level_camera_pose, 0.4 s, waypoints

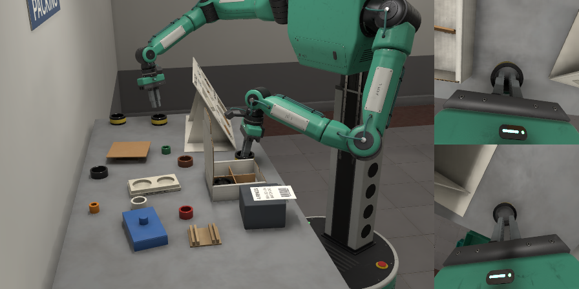R -268 608 1946, 16 98 -15, -71 1 -70, 12. L 84 667 1524, -21 98 -4, -15 0 99, 12. Base. Camera 1494, -1 38 93, 100 2 0
R433652736516598485429501430012 L521667631479598496485500599012 B500500500

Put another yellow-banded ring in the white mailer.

L521666631479598497485500599030
